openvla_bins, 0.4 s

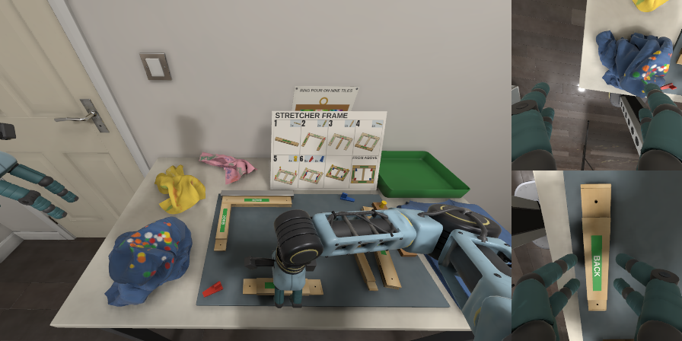R 68 274 457, 0 75 67, 1 -67 75, 46, tips 18 -31 131, 19 31 131, -19 30 131, -19 -31 131. L -417 68 336, 0 75 66, 99 -9 11, 112, tips 19 66 131, 19 -66 131, -19 -66 131, -19 66 131. Base. Camera 1356, 0 -75 -66

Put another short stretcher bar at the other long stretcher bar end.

128 138 136 128 127 129 106 128 128 128 128 128 128 128 128 128 128 128 128 128 128 128 128 128 128 255 128 128 128 128 128 128 128 128 128 128 128 128 128 128 128
